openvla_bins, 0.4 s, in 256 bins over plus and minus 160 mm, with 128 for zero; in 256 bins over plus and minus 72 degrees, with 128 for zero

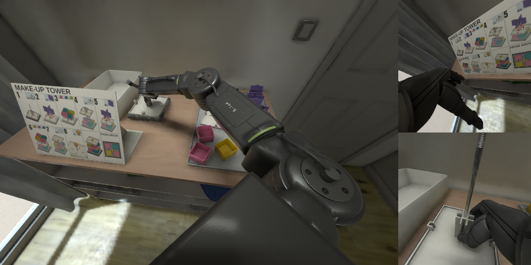R -288 -186 733, -53 43 73, 29 -72 63, 12, tips 7 23 103, 12 58 105, 5 38 53, -9 35 48, -18 34 43. L -484 95 282, 0 66 76, 61 60 -52, 81, tips 13 10 103, 18 -89 104, 3 -90 105, -11 -90 102, -24 -88 86. Base. Head -38 49. Camera 525, 0 -65 -76

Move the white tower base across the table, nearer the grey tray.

168 132 123 126 127 128 0 128 128 128 128 128 128 128 128 128 128 128 128 128 128 128 128 128 128 128 128 128 255 128 128 128 128 128 128 128 128 128 128 128 128 128 128 128 128 128 128 128 128
